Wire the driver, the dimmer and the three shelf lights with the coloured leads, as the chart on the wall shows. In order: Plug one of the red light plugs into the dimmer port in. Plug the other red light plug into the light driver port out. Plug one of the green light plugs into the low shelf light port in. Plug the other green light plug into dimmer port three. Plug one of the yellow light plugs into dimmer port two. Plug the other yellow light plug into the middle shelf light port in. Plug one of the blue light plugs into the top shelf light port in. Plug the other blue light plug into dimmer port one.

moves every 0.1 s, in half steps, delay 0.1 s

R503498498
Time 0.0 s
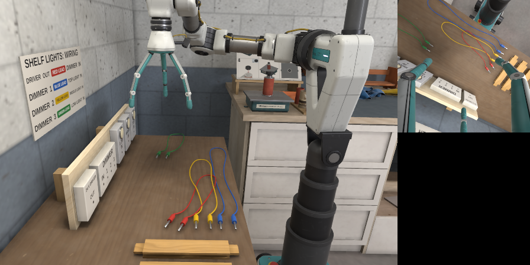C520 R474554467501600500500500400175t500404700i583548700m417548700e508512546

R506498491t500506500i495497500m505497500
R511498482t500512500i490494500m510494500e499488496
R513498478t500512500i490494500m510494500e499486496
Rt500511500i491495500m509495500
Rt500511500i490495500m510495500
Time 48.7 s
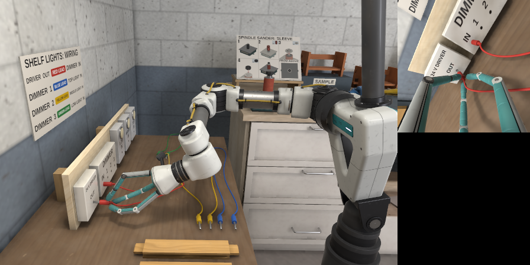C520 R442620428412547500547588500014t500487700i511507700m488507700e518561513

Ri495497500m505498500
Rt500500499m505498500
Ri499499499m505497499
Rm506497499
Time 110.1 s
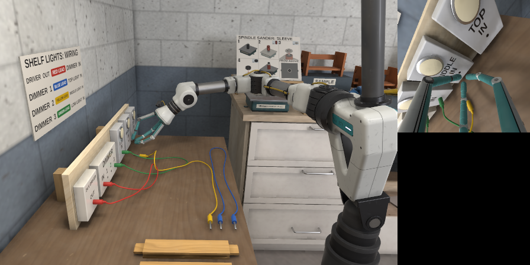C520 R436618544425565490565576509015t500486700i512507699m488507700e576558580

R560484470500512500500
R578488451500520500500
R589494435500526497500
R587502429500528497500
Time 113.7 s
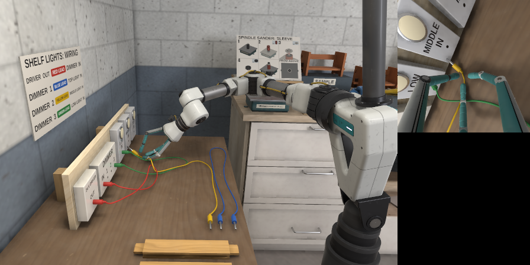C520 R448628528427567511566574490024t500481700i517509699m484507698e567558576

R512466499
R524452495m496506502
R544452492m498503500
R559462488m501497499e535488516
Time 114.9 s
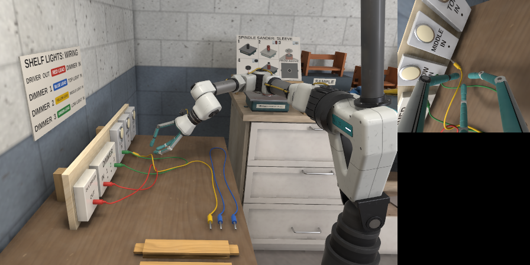C520 R460620526427567511567574490026t500481700i517510699m484510699e576556580

R502498499
R502498499
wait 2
R496496498501502502500
R489496498501506502500
R473496498500510500500
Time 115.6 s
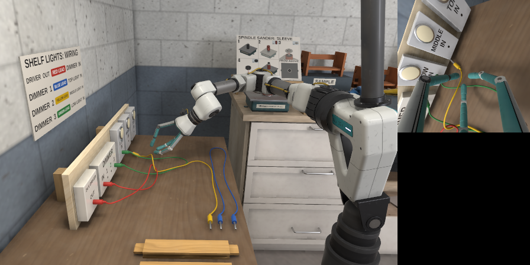C520 R460620527427567512566574490026t500481700i517510699m484510699e576556580

R463494498498512501500
R460494497500512500500
R467494500500510500500
R477496500501508502500
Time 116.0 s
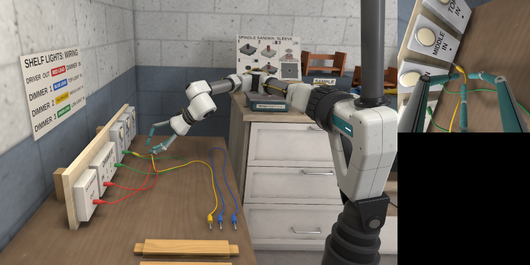C520 R454620527428567516565574486026t500481700i517510699m484510699e570556578

R486496498
hold
hold
hold
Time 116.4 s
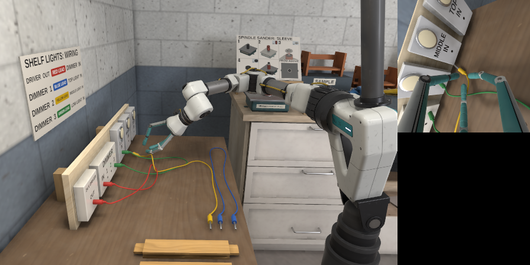C520 R452619527428567518565575484026t500481700i517510699m484510699e567555576

R500498497500500500500
hold
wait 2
R496498501
R488502501
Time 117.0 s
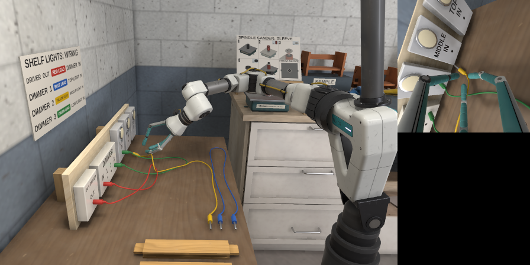C520 R451620527428567518565575484026t500481700i517510699m484510699e567555576

R474506505
R462512506
R452518509e474502485
R450526510
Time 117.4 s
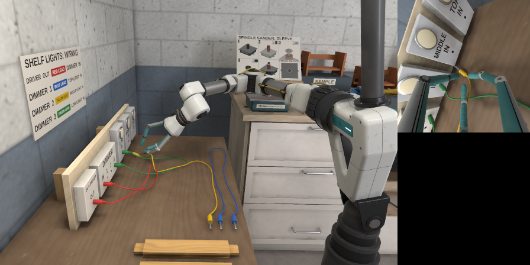C520 R447621528428567518565574484026t500481700i517510699m484510699e564556574

R459528508500498500500
R469528506
R481522502
R488516501
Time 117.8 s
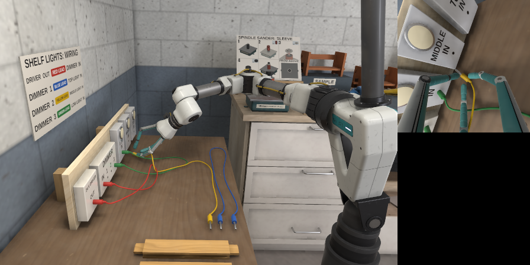C520 R441625530428567518565574484026t500481700i517510699m484510699e561557573

R494510499
R497506500
hold
hold
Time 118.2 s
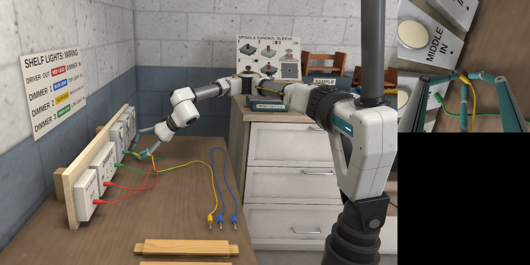C520 R439628530428567517565574484026t500481700i517510699m484510699e560558572

hold
Rt500503500i498499500m502499500
Rt500505500i496498500m504497500
Rt500505500i496498500
Rt500504500i496498500m503498500
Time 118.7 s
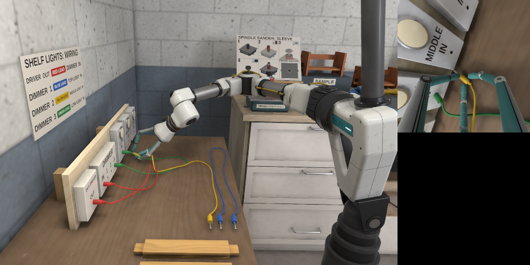C520 R439628530428567517565574484021t500483700i515509699m485509699e560558572

Rt500504498i495497498m505497498
Rt500506498i493496497m508496497
hold
Ri494497498m507497498
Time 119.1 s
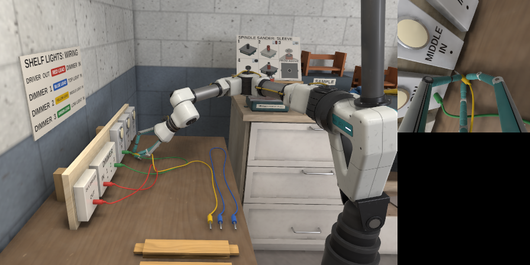C520 R439628530428567517565574484012t500489698i512506699m488506699e560558572

hold
hold
hold
hold
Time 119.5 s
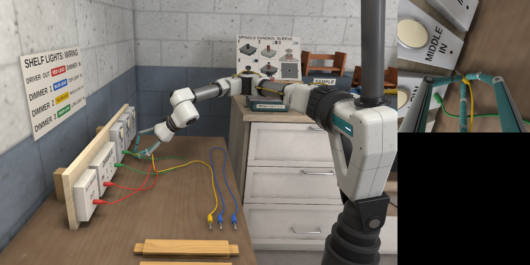C520 R439628530428567517565574484011t500490698i512505698m489505699e560558572

R503494498
R503488498
R503482498
R502472499
R502464499
R502454499
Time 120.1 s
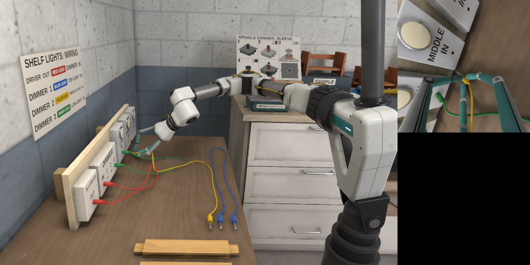C520 R439626530428567517565574484010t500491698i512505698m489505699e560557572

R502450499
R502456499t500501500
R502466499
hold
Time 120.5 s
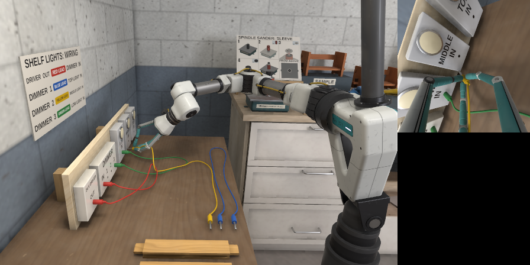C520 R439620530428567517565574484009t500492698i512505698m489504699e561555573

Ri494499499m505499499
Rt500499500i495499499
Rm504500499
Ri496500499
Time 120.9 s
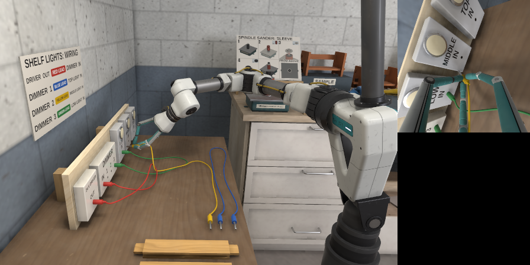C520 R439618530428567517565574484010t500492698i512505699m489505699e561555573

Rt500499501i497500500m503500500
Rt500496502i499502501m500502501
R502494493
R505488484
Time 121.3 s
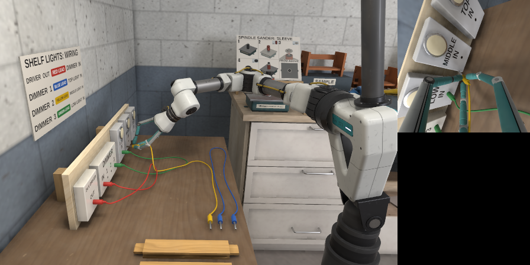C520 R439618530428567517565574484013t500489699i512507700m488506700e561555573

R510480467500496500500t500499500i498500500e494490495
R519470448500494500500m502500499e488488491
R525466426500490500500e488484491
R532468403500488500500i498499499e478486484
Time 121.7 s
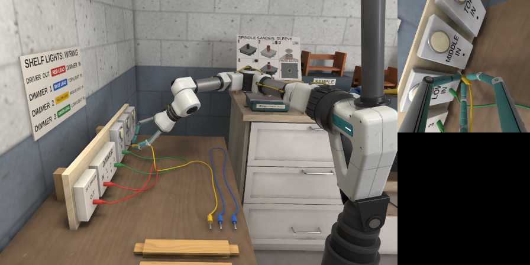C520 R440616526427567516565574485015t500487700i512507700m488507700e560554572

R537472387500486500500i497499499m502500499e472486479
R541480374500484500500e464488472
R543490370502484499500i497499499m503499499
R544494369500484500500
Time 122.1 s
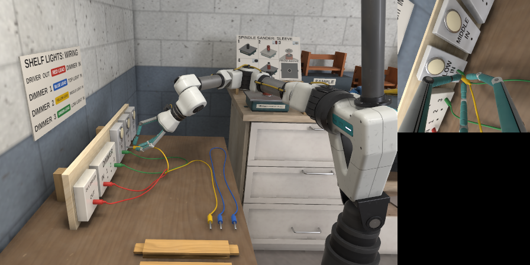C520 R445611511426567511566574489015t500487700i512507700m488507700e557551569

R544498369500484500500
R543500370500484500500i497499499e449496456
R535504376500484500500m504499499e448498454
R521514389500486500500e448500451
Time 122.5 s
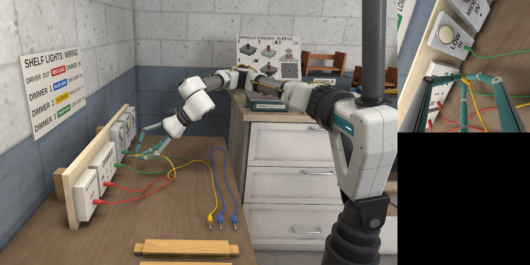C520 R451611490426567505567574495014t500487700i512506700m488507700e549550563

R505524414500488500500
R494530445
R486528471i496500499m504499499
R486520488
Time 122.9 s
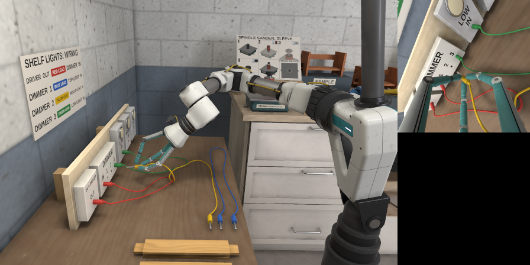C520 R453614475426567501567574500014t500487700i512506700m488507700e541551556

R489514496
hold
R499502498
Rm504498499
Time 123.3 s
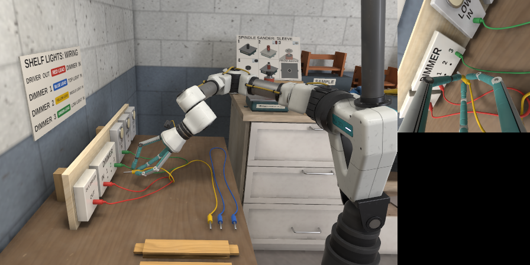C520 R451618474426567500567574500014t500487700i512506700m488507700e540552555

Ri496500498
hold
hold
Ri496500499m505499499
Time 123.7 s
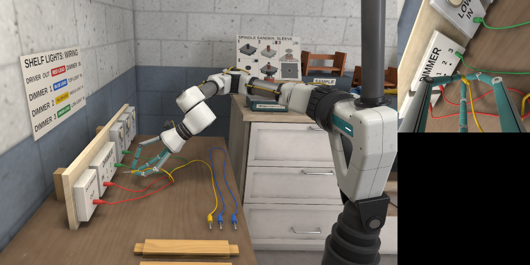C520 R450618474426567500567574500013t500487700i512506699m488506700e540552554

hold
hold
R496496498501502502500
R492496499500502503500i495500500
